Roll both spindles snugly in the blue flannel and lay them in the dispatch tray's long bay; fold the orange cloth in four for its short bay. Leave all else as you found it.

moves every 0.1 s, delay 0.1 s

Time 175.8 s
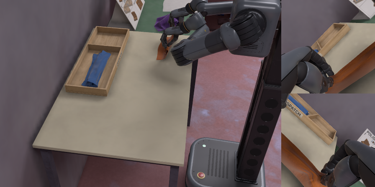C541 R545757706482598509403481513000t516532623i523546623m506547624r487548621e665709687 L534756658480598499594518470000t517457621i524443624m506444623r487447621e542709562

R469475507500500496500e465498524 L469475507499500497500e489483502
R468478508500500496500 L467478507500500497500e491485503
R468482508499500497500 L468482507500500497500e493487503
R469489507500500498500 L468489507500500497500
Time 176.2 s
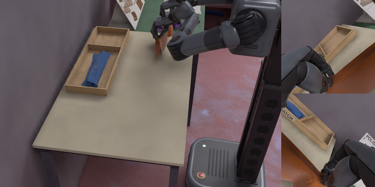C541 R532746709489599508402488513000t516532623i523546623m506547624r487548621e650708698 L521746661486599498594512469000t517457621i524443624m506444623r487447621e538703563

R469495507500500498500 L469495507
R469498507 L469498506500500499500
R469499507500500499500 L469499506499500499500
R469500507500500499500 L469500506500500499500
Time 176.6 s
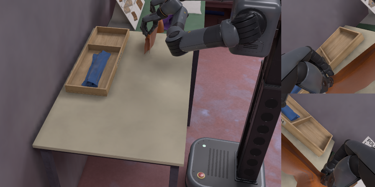C541 R518743712492599507401491513000t516532623i523546623m506547624r487548621e635707704 L507742664490599497595509469000t517457621i524443624m506444623r487447621e537698566

R471499507500500499500 L471500506500500499500
R483499504 L482500504
R495499501
hold
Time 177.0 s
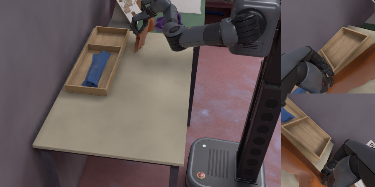C541 R506743715494600507401493513000t516532623i523546623m506547624r487548621e623707705 L495743667492600496595507469000t517457621i524443624m506444623r487447621e537695570

L502499499
hold
R499501500
L499501500
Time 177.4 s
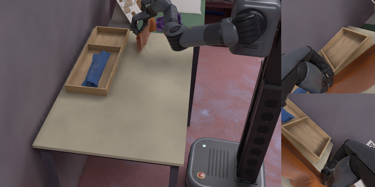C541 R507743715494600507401493513000t516532623i523546623m506547624r487548621e623707705 L496742667491600497595507469000t517457621i524443624m506444623r487447621e537695570

L499501500
hold
hold
hold
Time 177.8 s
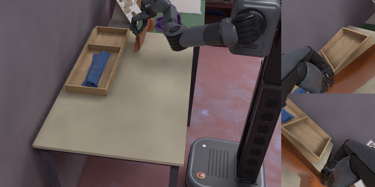C541 R507743715494600507401493513000t516532623i523546623m506547624r487548621e623707705 L495743667491600497595507469000t517457621i524443624m506444623r487447621e537695570

hold
hold
hold
hold
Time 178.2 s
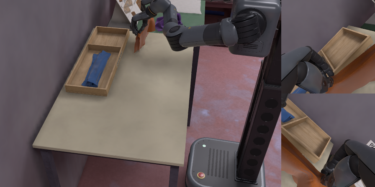C541 R506743715494600507401493513000t516532623i523546623m506547624r487548621e623707705 L495743667491600497595507469000t517457621i524443624m506444623r487447621e537695570

hold
hold
hold
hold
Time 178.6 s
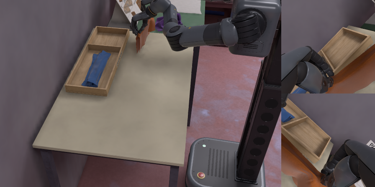C541 R507743715494600507401493513000t516532623i523546623m506547624r487548621e623707705 L495743667491600497595507469000t517457621i524443624m506444623r487447621e537695570

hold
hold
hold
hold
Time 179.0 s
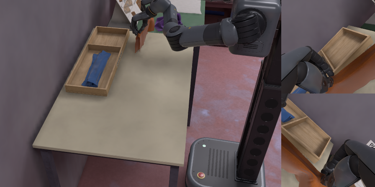C541 R507743715494600507401493513000t516532623i523546623m506547624r487548621e623707705 L495743667491600497595507469000t517457621i524443624m506444623r487447621e537695570

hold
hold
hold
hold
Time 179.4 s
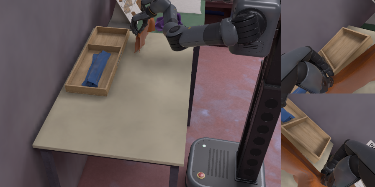C541 R507743715494600507401493513000t516532623i523546623m506547624r487548621e623707705 L495743667491600497595507469000t517457621i524443624m506444623r487447621e537695570

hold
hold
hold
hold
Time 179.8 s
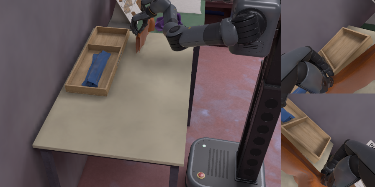C541 R507743715494600507401493513000t516532623i523546623m506547624r487548621e623707705 L495743667491600497595507469000t517457621i524443624m506444623r487447621e537695570

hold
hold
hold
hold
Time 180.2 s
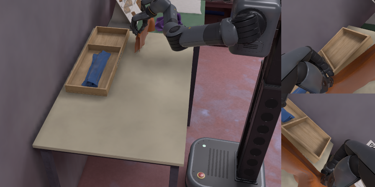C541 R507743715494600507401493513000t516532623i523546623m506547624r487548621e623707705 L495743667491600497595507469000t517457621i524443624m506444623r487447621e537695570

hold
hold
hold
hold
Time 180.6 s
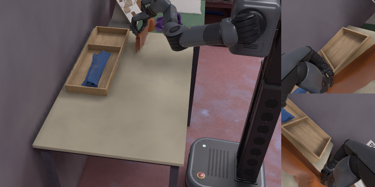C541 R507743715494600507401493513000t516532623i523546623m506547624r487548621e623707705 L495743667491600497595507469000t517457621i524443624m506444623r487447621e537695570

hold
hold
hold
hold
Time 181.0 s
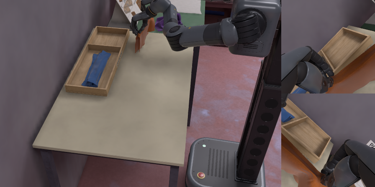C541 R507743715494600507401493513000t516532623i523546623m506547624r487548621e623707705 L495743667491600497595507469000t517457621i524443624m506444623r487447621e537695570

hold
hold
R500500500500495500500 L500501499
R499501500501490500500
R498501501501488500500 L501502500
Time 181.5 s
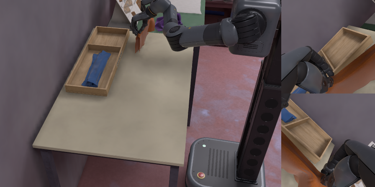C541 R506743715493600507401493508000t516532623i523546623m506547624r487548621e623707705 L495743667491600497595507469000t517457621i524443624m506444623r487447621e537695570

R498502501501487499500
R498502501501487499500 L500502500
R498501501501487500500
R498501501501487500500 L500502499
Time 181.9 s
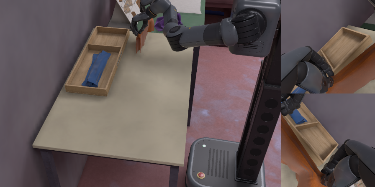C541 R505744715493600507401494489000t516532623i523546623m506547624r487548621e621704707 L496744667491600497595507469000t517457621i524443624m506444623r487447621e538696570

R498501501501488500500
R499500501500493500500
L499500499m500501500
hold
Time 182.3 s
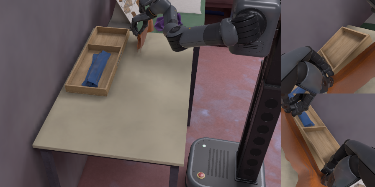C541 R505745715492599506403493476000t516532623i523546623m506547624r487548621e620702708 L496744667491600497595507469000t517457621i524443624m506446623r487447621e538696570

hold
hold
hold
hold
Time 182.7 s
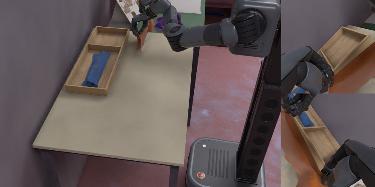C541 R505745715492599506403493476000t516532623i523546623m506547624r487548621e620702708 L496744667491600497595507469000t517457621i524443624m506446623r487447621e538696570

hold
hold
hold
hold
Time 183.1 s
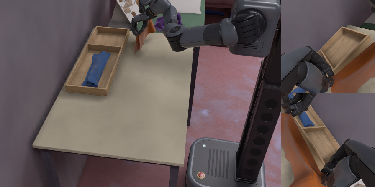C541 R505745715492599506403493476000t516532623i523546623m506547624r487548621e620702708 L496744667491600497595507469000t517457621i524443624m506446623r487447621e538696570

hold
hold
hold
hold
